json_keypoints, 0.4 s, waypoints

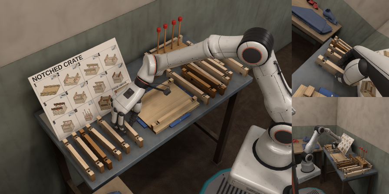R 645 204 841, 4 11 -99, 36 92 11, 15, tips 21 48 176, 34 85 178, 9 84 178, -14 57 94, -31 55 85. Base. Camera 133 920 1925, 35 -60 -72, -87 -50 0
{"arm": {"points": [640.5, 191.0, 960.4, 638.8, 187.4, 839.1, 651.6, 220.0, 843.1], "thumb": [21.2, 47.8, 176.4], "index": [33.8, 84.8, 177.8], "middle": [8.9, 83.8, 178.3], "ring": [-14.0, 57.1, 94.0], "little": [-30.6, 55.1, 85.1]}, "base": [0.0, 0.0, 0.000]}

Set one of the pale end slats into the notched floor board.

{"arm": {"points": [640.4, 191.0, 960.5, 641.5, 194.4, 840.1, 648.8, 212.9, 842.4], "thumb": [22.6, 58.2, 173.4], "index": [33.0, 79.2, 176.6], "middle": [8.5, 77.2, 175.7], "ring": [-14.1, 57.1, 92.1], "little": [-29.6, 55.6, 83.1]}, "base": [0.1, 0.0, 0.000]}
